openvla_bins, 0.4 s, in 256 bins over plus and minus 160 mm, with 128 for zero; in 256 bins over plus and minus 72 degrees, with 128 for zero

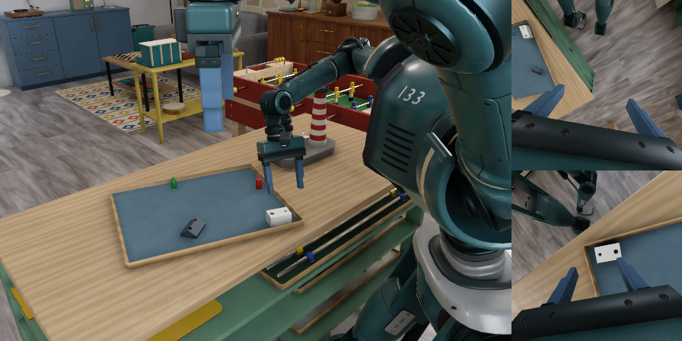R 74 40 1092, 12 97 20, -94 18 -29, 69. L -44 -82 540, 1 89 45, -5 45 -89, 110. Base. Camera 622, -1 -89 -45

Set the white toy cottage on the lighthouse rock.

119 141 123 127 130 129 161 128 128 128 128 128 128 255 128 128 128
